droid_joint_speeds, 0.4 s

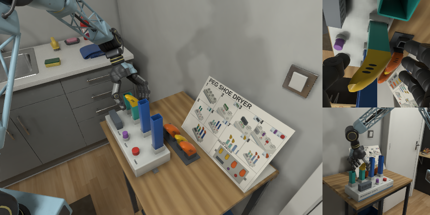R joints 9 32 3 100 -26 64 48, 660 -185 195, -26 -34 -90, 77 -63 2, 89, tips 0 -58 176, 30 54 178, 0 55 178, -30 55 178. Torso joints 479. Base. Camera -33 -448 753, 75 15 -64, 17 -99 -3

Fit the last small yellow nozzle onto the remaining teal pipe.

[-0.10, -0.19, 0.03, -0.14, 0.11, 0.32, -0.02, 0.42, 0.000, 0.000, 0.000, 0.000, 0.000, 0.000, 0.000, 0.000, 0.000, 0.000, 0.000, 0.000, 0.000, 0.000, 0.000, 0.000]
